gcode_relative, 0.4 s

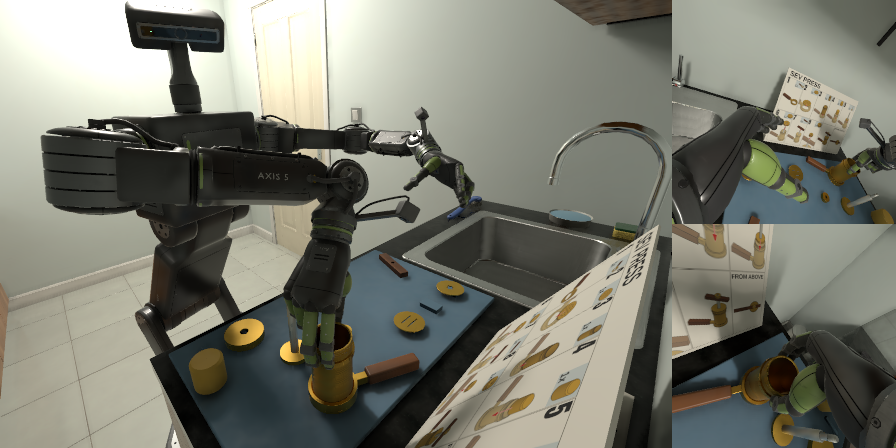R 552 -207 109, 1 -1 -100, 22 -98 1, 55, tips 10 11 124, 25 80 125, 7 80 125, -10 43 56, -22 41 51. L 582 170 235, -7 -90 -43, -100 7 0, 96, tips 15 12 123, 21 -106 124, 4 -106 125, -13 -107 122, -28 -104 102. Base. Camera 743 -488 420, -49 79 -37, 85 52 -3

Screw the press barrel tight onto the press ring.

T1 G91 G1 X0.4 Y-0.3 Z-0.3 A0.0 B0.0 C0.0 S87.8
T1 M100 (thumb) 4.7 -15.8 -0.4
T1 M100 (index) -0.6 16.9 -0.5
T1 M100 (middle) -0.8 17.4 -0.4
T1 M100 (ring) 0.1 -3.0 5.8
T1 M100 (little) 0.3 -1.7 3.3
T2 G91 G1 X0.4 Y-0.3 Z-0.2
